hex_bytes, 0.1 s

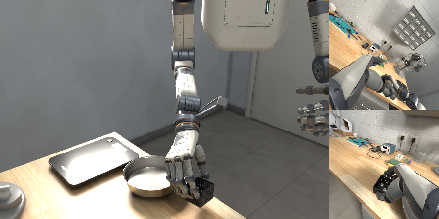R 78 448 570, 31 84 -45, -52 -25 -82, 48, tips 15 14 124, 21 78 125, 4 75 125, -12 73 122, -27 74 109. L 279 235 574, -92 22 33, 33 -5 94, 96, tips 15 12 123, 21 -106 124, 4 -106 125, -13 -107 122, -28 -104 102. Camera 506, 0 40 92, 100 1 0

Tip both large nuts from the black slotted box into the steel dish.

8128077E1800800800A918008008008018138098008008008007ED7F5800800800800800800800800800000800800800800800800800800800800800800800800800
